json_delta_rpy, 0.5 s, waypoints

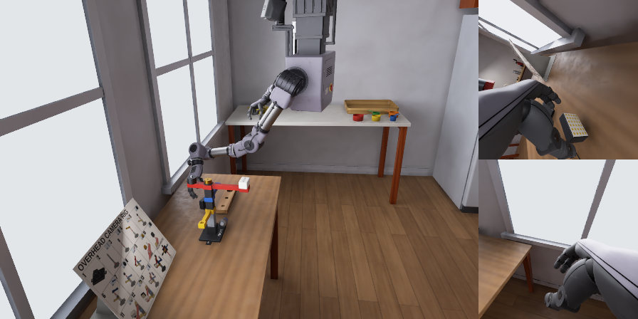R 460 -352 299, -8 46 -88, 99 17 0, 48, tips 15 16 124, 23 78 126, 5 79 125, -11 40 66, -27 38 59. L 464 379 98, -42 2 -91, -5 -100 1, 77, tips 15 -1 125, 25 -93 125, 5 -92 126, -11 -40 66, -27 -38 59. Base. Camera -419 1650 897, 42 -82 -38, -90 -43 -5

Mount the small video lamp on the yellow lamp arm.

{"right": {"position": {"x": -0.5, "y": -0.1, "z": -0.2}, "thumb": {"thumb_x": 0.1, "thumb_y": -0.1, "thumb_z": 0.0}, "index": {"index_x": 0.5, "index_y": 0.0, "index_z": 0.0}, "ring": {"ring_x": -0.1, "ring_y": 0.1, "ring_z": -0.5}, "little": {"little_x": -0.4, "little_y": 0.4, "little_z": -0.4}}, "left": {"position": {"x": -20.9, "y": 4.5, "z": -45.9}, "thumb": {"thumb_x": 0.1, "thumb_y": -0.9, "thumb_z": 0.0}, "index": {"index_x": 0.0, "index_y": 1.0, "index_z": 0.0}, "middle": {"middle_x": 0.0, "middle_y": 1.0, "middle_z": 0.0}, "ring": {"ring_x": -0.3, "ring_y": -0.3, "ring_z": -0.7}, "little": {"little_x": -0.2, "little_y": 0.0, "little_z": -0.1}}, "base": {"forward": 0.1, "left": 0.0, "turn_left": 0.0}}
